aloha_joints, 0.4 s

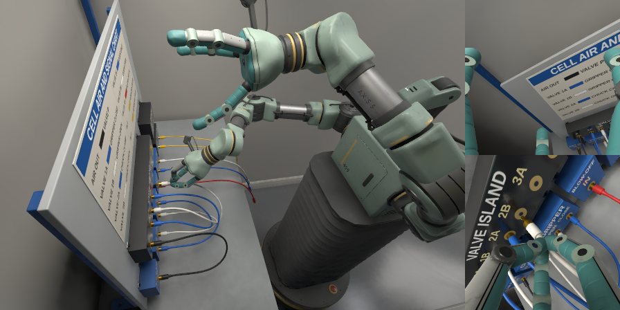R joints 87 22 -76 87 72 -96 -88, 717 -98 1072, 75 0 -66, -66 0 -75, 0, tips 0 -1 145, 6 6 148, -7 3 148. L joints 139 11 -95 67 -138 82 -51, 655 41 1535, 98 0 -17, 0 -100 0, 142, tips 0 82 147, 71 -41 147, -71 -41 147. Torso joints 360. Base. Camera 675 392 1732, -20 -64 -74, -97 21 8
[2.430, 0.183, -1.666, 1.162, -2.416, 1.423, -0.893, 1.00, 0.000, 0.082, 0.147, 0.071, -0.041, 0.147, -0.071, -0.041, 0.147, 1.519, 0.392, -1.330, 1.525, 1.253, -1.667, -1.530, 0.00, 0.000, -0.001, 0.145, 0.006, 0.006, 0.148, -0.007, 0.003, 0.148, 0.360, 0.000, 0.000, 0.000]

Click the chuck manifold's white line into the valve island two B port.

[2.431, 0.184, -1.666, 1.163, -2.416, 1.423, -0.893, 1.00, 0.000, 0.082, 0.147, 0.071, -0.041, 0.147, -0.071, -0.041, 0.147, 1.534, 0.377, -1.322, 1.468, 1.311, -1.665, -1.577, 0.45, 0.000, 0.034, 0.115, -0.037, -0.021, 0.095, 0.038, -0.021, 0.095, 0.359, 0.000, 0.000, 0.000]
